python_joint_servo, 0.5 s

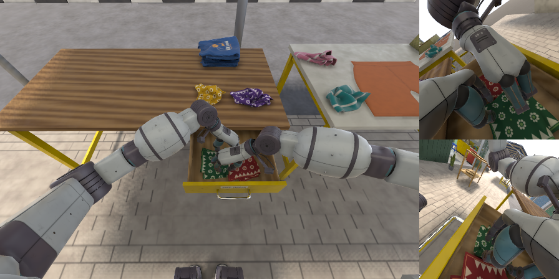R joints 75 54 -85 115 81 -37 -38, 502 -67 728, 3 11 -99, 4 99 11, 24, tips 21 36 153, 30 80 154, 6 80 155. L joints 63 24 -59 98 64 -74 -37, 588 -67 727, -2 11 -99, 5 99 10, 23, tips 21 -36 153, 30 -80 154, 6 -80 154. Torso joints 460. Base. Head 0 56. Camera 198 0 1406, 56 0 -83, 0 -100 0
right.servo_j([1.305, 0.940, -1.480, 2.015, 1.405, -0.651, -0.659])
right.gripper.move(0.024)
right.move_thumb(0.021, 0.036, 0.153)
right.move_index(0.030, 0.080, 0.154)
right.move_middle(0.006, 0.080, 0.155)
left.servo_j([1.102, 0.420, -1.023, 1.711, 1.114, -1.292, -0.642])
left.gripper.move(0.023)
left.move_thumb(0.021, -0.036, 0.153)
left.move_index(0.030, -0.080, 0.154)
left.move_middle(0.006, -0.080, 0.154)
torso.move(0.460)
base.move(0.000, 0.000, 0.000)
head.move(0.001, 0.976)

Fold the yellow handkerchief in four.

right.servo_j([1.355, 0.968, -1.441, 2.101, 1.380, -0.725, -0.544])
right.gripper.move(0.028)
right.move_thumb(0.021, 0.033, 0.153)
right.move_index(0.030, 0.083, 0.154)
right.move_middle(0.006, 0.083, 0.155)
left.servo_j([1.133, 0.447, -0.983, 1.794, 1.145, -1.345, -0.574])
left.gripper.move(0.026)
left.move_thumb(0.021, -0.034, 0.153)
left.move_index(0.030, -0.082, 0.154)
left.move_middle(0.006, -0.082, 0.154)
head.move(0.001, 0.975)
